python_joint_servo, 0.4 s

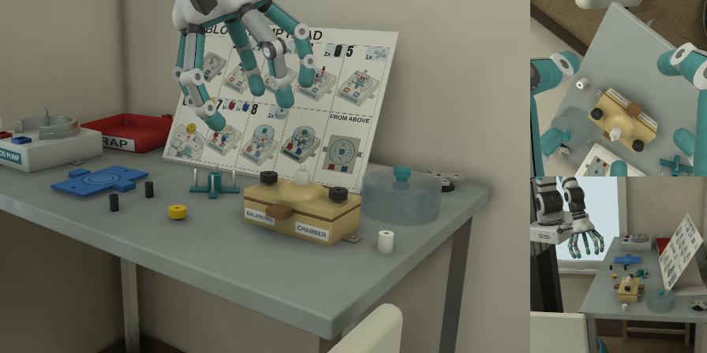R joints 35 -4 140 0 24 -119, 398 -231 220, 28 -20 -94, 12 98 -17, 109, tips 0 -63 146, 60 -19 147, 37 51 146, -37 51 146, -60 -19 147. Torso joints 737. Base. Camera -2 -759 337, 59 75 -30, 79 -62 2
arm.servo_j([0.605, -0.068, 2.440, 0.002, 0.417, -2.083])
arm.gripper.move(0.109)
arm.move_thumb(0.000, -0.063, 0.146)
arm.move_index(0.060, -0.019, 0.147)
arm.move_middle(0.037, 0.051, 0.146)
arm.move_ring(-0.037, 0.051, 0.146)
arm.move_little(-0.060, -0.019, 0.147)
torso.move(0.737)
base.move(0.000, 0.000, 0.000)

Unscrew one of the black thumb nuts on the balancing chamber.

arm.servo_j([0.608, -0.067, 2.439, 0.008, 0.418, -2.090])
arm.gripper.move(0.110)
arm.move_index(0.060, -0.020, 0.147)
base.move(-0.005, 0.019, 0.000)
